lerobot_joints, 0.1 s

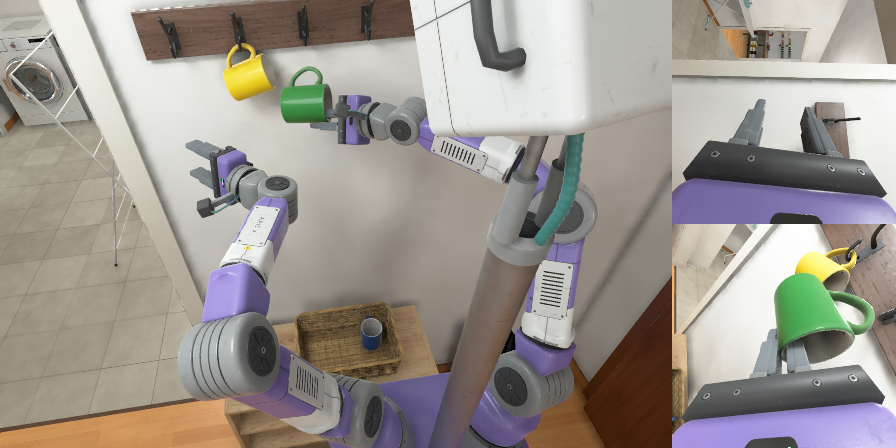R joints -16 22 32 78 -28 23 119, 525 144 961, 66 70 -27, 48 -12 87, 13. L joints -30 -15 -18 116 -118 61 -2, 445 398 947, 72 69 0, 11 -12 99, 50. Torso joints 401. Camera -296 210 1417, 73 -8 -68, -15 -99 -4
{"right_j1.pos": -16.1, "right_j2.pos": 22.2, "right_j3.pos": 31.9, "right_j4.pos": 78.2, "right_j5.pos": -28.0, "right_j6.pos": 23.3, "right_j7.pos": 118.6, "right_grip.pos": 14, "left_j1.pos": -29.5, "left_j2.pos": -14.8, "left_j3.pos": -17.6, "left_j4.pos": 115.9, "left_j5.pos": -117.8, "left_j6.pos": 60.5, "left_j7.pos": -2.0, "left_grip.pos": 53, "t1.pos": 400.9}

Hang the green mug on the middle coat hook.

{"right_j1.pos": -15.2, "right_j2.pos": 22.4, "right_j3.pos": 33.1, "right_j4.pos": 77.7, "right_j5.pos": -27.0, "right_j6.pos": 22.1, "right_j7.pos": 117.4, "right_grip.pos": 0, "left_j1.pos": -29.5, "left_j2.pos": -14.8, "left_j3.pos": -17.6, "left_j4.pos": 116.0, "left_j5.pos": -117.8, "left_j6.pos": 60.6, "left_j7.pos": -1.9, "left_grip.pos": 53, "t1.pos": 401.0}
